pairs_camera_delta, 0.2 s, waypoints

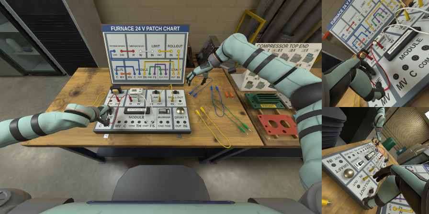R 180 -122 553, 0 58 81, -100 0 0, 55, tips 13 6 104, 20 73 105, 5 73 105. L -265 55 558, 0 59 81, 0 81 -59, 11, tips 15 -23 91, 14 -57 91, 5 -36 63. Base. Head 0 49. Camera 571, 0 -58 -81

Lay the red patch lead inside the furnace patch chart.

R: position x=-1 y=+0 z=-1 grip=+1 thumb thumb_x=+1 thumb_y=+0 thumb_z=+0 index index_x=+0 index_y=-1 index_z=+0 middle middle_x=+0 middle_y=+0 middle_z=+0 | L: position x=-8 y=+22 z=+15 rotation rx=+0.5 ry=+0.3 rz=+0.4 grip=-1 thumb thumb_x=+0 thumb_y=+0 thumb_z=+0 index index_x=+0 index_y=+0 index_z=+0 middle middle_x=+0 middle_y=+0 middle_z=+1 | base forward=+0 left=+0 turn_left=+0.0 | head pan=+0.1 tilt=-0.1
